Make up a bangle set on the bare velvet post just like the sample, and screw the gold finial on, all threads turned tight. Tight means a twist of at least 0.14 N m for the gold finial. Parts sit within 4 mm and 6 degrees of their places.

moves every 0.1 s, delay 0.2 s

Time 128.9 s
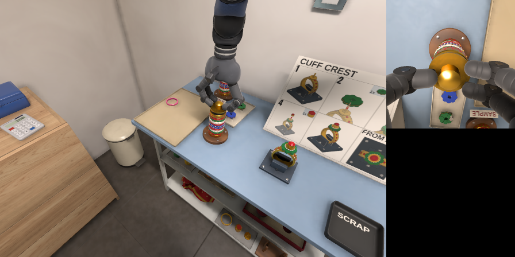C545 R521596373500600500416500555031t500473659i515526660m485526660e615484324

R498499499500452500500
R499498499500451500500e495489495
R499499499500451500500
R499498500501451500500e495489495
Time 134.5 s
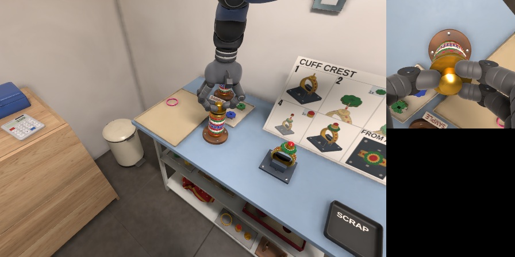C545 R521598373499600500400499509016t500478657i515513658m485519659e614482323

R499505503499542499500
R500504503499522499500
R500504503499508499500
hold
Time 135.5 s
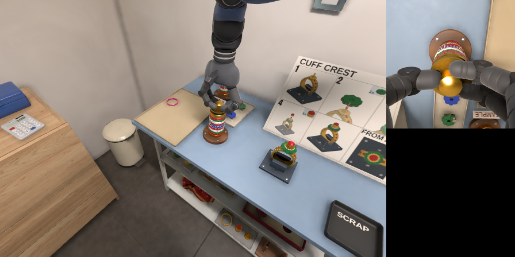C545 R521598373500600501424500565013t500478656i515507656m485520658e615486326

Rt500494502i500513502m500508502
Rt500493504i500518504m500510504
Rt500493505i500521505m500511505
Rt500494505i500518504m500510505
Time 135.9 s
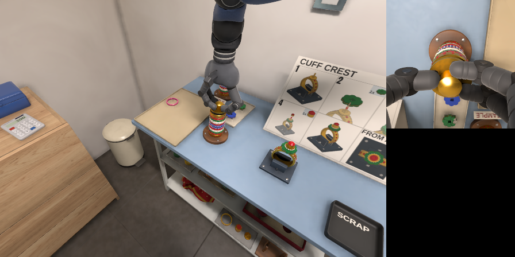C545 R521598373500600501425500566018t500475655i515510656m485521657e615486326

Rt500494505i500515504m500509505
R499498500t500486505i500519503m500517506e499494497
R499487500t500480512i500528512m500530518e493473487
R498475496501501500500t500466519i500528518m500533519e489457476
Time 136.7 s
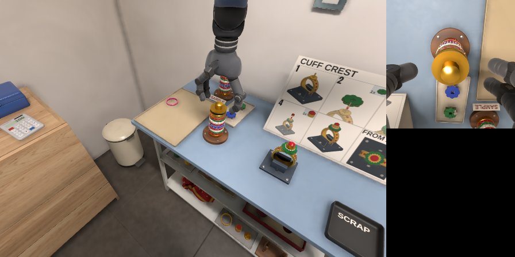C545 R521588372501600502425499567099t500439676i515559676m485561678e612471316

R492484461518500496500e497476478
R492486465516500497500e492477480
R493488473513500498500
R496492483508500499500
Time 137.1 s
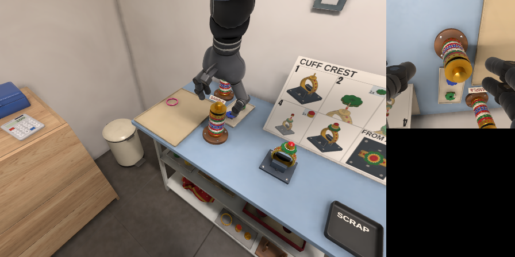C545 R518580359505596526425486565092t500442677i515556678m485556678e612460306

R498497493503500499500
hold
hold
hold
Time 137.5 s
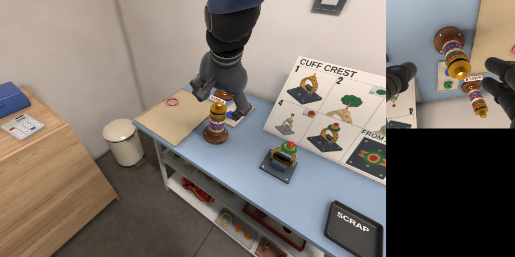C545 R517576351507592539425479562090t500442677i515556678m485556678e609454302

hold
hold
hold
hold
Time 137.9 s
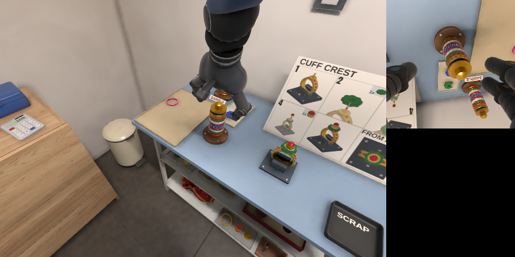C545 R517577351507592538425479563090t500443677i515556678m485556678e609454301

hold
hold
hold
hold
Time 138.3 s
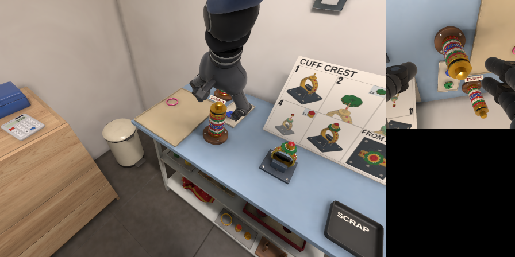C545 R517577351507592538425480563090t500443677i515556678m485556678e609454301

hold
hold
hold
hold
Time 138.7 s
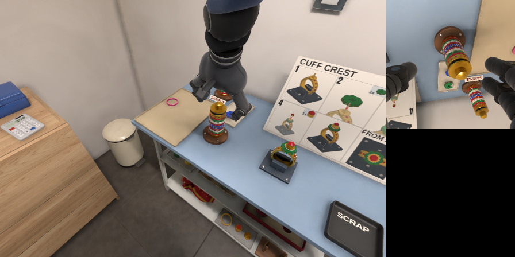C545 R517577351507592538425480563090t500443677i515556678m485556678e609454301

done
